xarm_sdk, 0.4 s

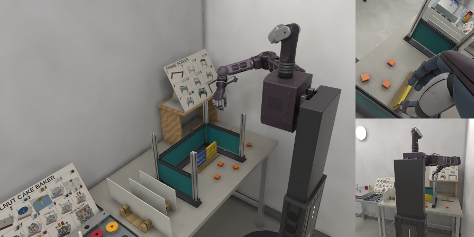R 446 -143 329, -21 -13 -97, -6 99 -11, 24, tips 13 21 105, 18 57 105, 4 57 105, -11 58 102, -23 60 92. Base. Camera -403 1174 1157, 59 -64 -50, -76 -65 -7
arm.set_servo_cartesian([446.4, -142.9, 328.7, -173.3, -12.5, -177.8])
arm.set_gripper_position(256)
arm.move_thumb(12.8, 20.6, 104.7)
arm.move_index(18.1, 57.5, 105.0)
arm.move_middle(3.7, 57.4, 105.1)
arm.move_ring(-10.6, 57.9, 102.0)
arm.move_little(-22.8, 59.8, 91.6)
base.move(0.0, 0.0, 0.0)

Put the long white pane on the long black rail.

arm.set_servo_cartesian([445.8, -143.0, 329.0, -173.3, -12.4, -177.8])
arm.set_gripper_position(254)
arm.move_thumb(12.7, 20.7, 104.7)
arm.move_index(18.1, 57.4, 105.1)
arm.move_middle(3.8, 57.2, 105.0)
arm.move_ring(-10.6, 57.4, 102.0)
arm.move_little(-22.9, 59.9, 91.6)
base.move(8.8, 39.0, 3.6)
